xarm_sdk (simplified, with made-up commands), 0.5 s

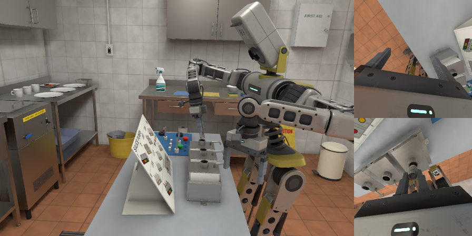R 316 -105 206, -20 10 -97, -46 -89 0, 23. L 310 380 233, 1 0 -100, 55 -84 0, 110. Base. Camera 629 1033 607, -16 -94 -29, -99 16 2
right.set_servo_cartesian([315.9, -104.9, 205.6, -179.9, 13.1, -27.2])
right.set_gripper_position(177)
left.set_servo_cartesian([309.6, 379.9, 232.8, 179.8, -0.3, 33.2])
left.set_gripper_position(850)
base.move(0.0, 0.0, 0.0)

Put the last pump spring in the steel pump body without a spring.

right.set_servo_cartesian([315.5, -106.6, 197.1, -179.9, 13.0, -27.2])
right.set_gripper_position(139)
left.set_servo_cartesian([309.5, 379.8, 233.0, 179.8, -0.3, 33.2])
base.move(-0.1, 0.0, 0.0)
